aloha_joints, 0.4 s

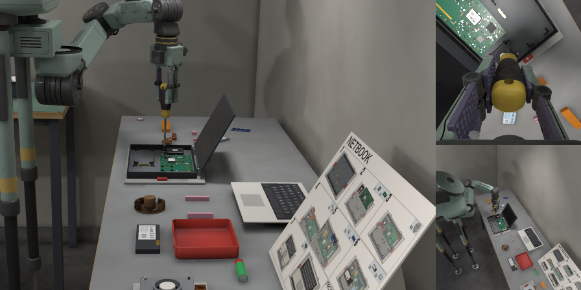R joints -78 112 59 129 -127 -97 72, 526 21 190, 0 0 -100, -75 67 0, 31. Torso joints 598. Base. Camera 486 -1881 592, 10 96 -28, 99 -9 4
[-1.366, 1.961, 1.035, 2.258, -2.212, -1.692, 1.258, 0.26, 0.598, 0.000, 0.000, 0.000]

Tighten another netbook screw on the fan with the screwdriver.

[-1.376, 1.970, 1.031, 2.266, -2.218, -1.684, 0.405, 0.18, 0.599, 0.000, 0.000, 0.000]
